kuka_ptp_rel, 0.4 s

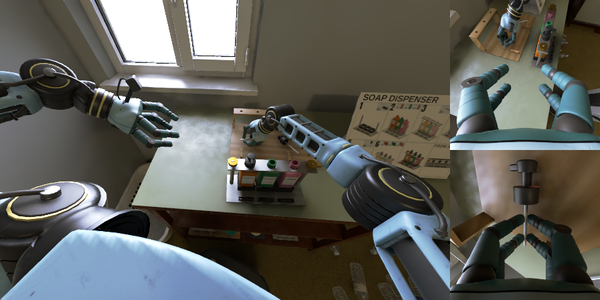R joints 80 -9 -93 41 -88 53 5, 594 150 41, 23 44 -87, -67 -58 -47, 1, tips 19 -7 131, 19 10 131, -19 9 131, -19 -9 131. L joints 60 137 -57 139 -23 50 -155, 329 301 251, 48 -60 -64, -78 -63 0, 50, tips 19 33 131, 19 -33 131, -19 -33 131, -19 33 131. Torso joints 598. Base. Camera 121 36 533, 57 28 -77, 44 -90 0

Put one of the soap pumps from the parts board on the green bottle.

R: PTP_REL {A1 3.24, A2 3.74, A3 0.43, A4 7.26, A5 -0.06, A6 2.14, A7 0.47}
R: GRIP(0.0)
R: SET_thumb({thumb_x 0.0, thumb_y 5.0, thumb_z -2.9})
R: SET_index({index_x 0.0, index_y -8.3, index_z -4.8})
R: SET_middle({middle_x 0.0, middle_y -8.2, middle_z -5.0})
R: SET_ring({ring_x 0.0, ring_y 8.1, ring_z -5.1})
L: GRIP(37.6)
L: SET_thumb({thumb_x 0.0, thumb_y -6.7, thumb_z 0.0})
L: SET_index({index_x 0.0, index_y 7.0, index_z 0.0})
L: SET_middle({middle_x 0.0, middle_y 7.5, middle_z 0.1})
L: SET_ring({ring_x 0.0, ring_y -7.0, ring_z 0.2})
